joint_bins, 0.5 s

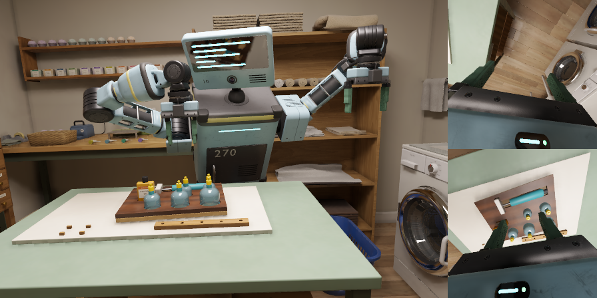R joints 152 54 -87 120 -61 104 -100, 392 -237 204, 0 0 -100, 17 98 0, 66. L joints 3 137 48 87 129 -98 30, 493 332 281, 0 0 -100, 0 100 0, 110. Torso joints 328. Base. Camera 1310 -259 344, -97 16 -19, 17 98 -4

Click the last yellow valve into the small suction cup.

done
